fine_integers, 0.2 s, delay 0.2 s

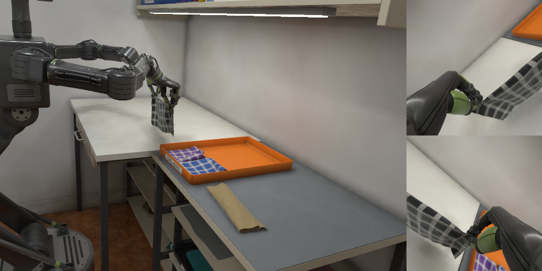R 586 -117 977, 17 -1 -99, 98 6 16, 0, tips 16 35 125, 23 50 126, 8 48 126, -10 43 56, -22 42 51. L 588 117 976, 15 1 -99, -98 9 -15, 0, tips 15 -39 125, 25 -47 125, 6 -49 127, -10 -43 56, -22 -42 51. Base. Camera 68 -1512 1318, 42 86 -30, 91 -42 7
58620,-11720,97663,20592,21903,1560,0,1639,3524,12480,2308,5029,12569,752,4823,12614,-1040,4324,5560,-2190,4168,5069,58773,11656,97623,-20349,22273,-1464,0,1490,-3881,12532,2529,-4696,12455,625,-4909,12662,-1039,-4271,5592,-2196,-4172,5107,0,0,0

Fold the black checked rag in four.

58912,-11764,98008,20628,22026,1393,0,1768,5750,11581,2056,3867,12050,472,3685,11966,-1061,4357,5533,-2136,4137,5123,59104,11655,97994,-20470,22382,-1338,0,1780,-6304,11498,2037,-3825,12037,461,-3665,11916,-1013,-4238,5599,-2131,-4092,5168,-7,-11,2
